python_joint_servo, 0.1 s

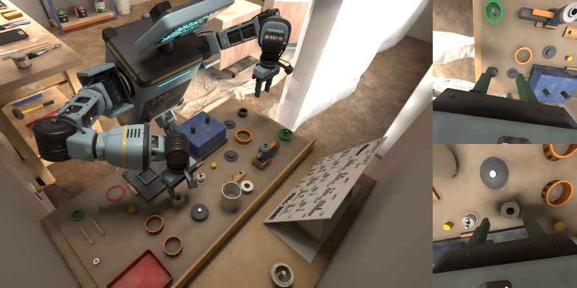R joints 142 51 -114 106 -77 81 -129, 496 -272 95, 0 0 -100, 1 -100 0, 68. L joints 150 46 -99 107 115 -97 56, 457 218 236, 1 0 -100, -9 -100 0, 51. Torso joints 394. Base. Camera 874 -552 835, -43 52 -74, 73 68 5
right.servo_j([2.471, 0.882, -1.997, 1.857, -1.351, 1.407, -2.249])
right.gripper.move(0.068)
left.servo_j([2.616, 0.798, -1.734, 1.865, 2.003, -1.689, 0.974])
left.gripper.move(0.051)
torso.move(0.394)
base.move(0.000, 0.000, 0.000)

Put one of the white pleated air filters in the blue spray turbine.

right.servo_j([2.455, 0.911, -2.008, 1.875, -1.376, 1.395, -2.258])
